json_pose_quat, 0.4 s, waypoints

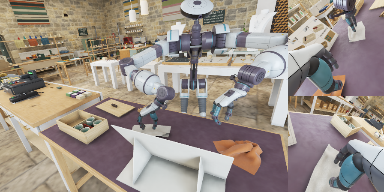R 713 -319 877, 0 -1 -100, 4 -100 1, 47, tips 21 25 153, 29 92 154, 6 92 155. L 741 90 974, 1 -1 -100, -51 86 -1, 40, tips 21 -28 153, 30 -88 155, 6 -88 154. Base. Camera 1463 -106 1421, -88 -26 -39, -24 97 -11
{"right": {"position": [0.713, -0.319, 0.877], "rotation": [0.007, 1.000, 0.020, 0.001], "gripper": 0.047, "thumb": [0.021, 0.025, 0.153], "index": [0.029, 0.092, 0.154], "middle": [0.006, 0.092, 0.155]}, "left": {"position": [0.741, 0.090, 0.974], "rotation": [0.003, -0.262, 0.965, -0.004], "gripper": 0.040, "thumb": [0.021, -0.028, 0.153], "index": [0.030, -0.088, 0.155], "middle": [0.006, -0.088, 0.154]}, "base": [0.000, 0.000, 0.000]}

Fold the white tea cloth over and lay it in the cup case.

{"right": {"position": [0.712, -0.318, 0.860], "rotation": [0.006, 1.000, 0.016, 0.001], "thumb": [0.021, 0.024, 0.153]}, "left": {"position": [0.741, 0.091, 0.973], "index": [0.030, -0.089, 0.155]}}
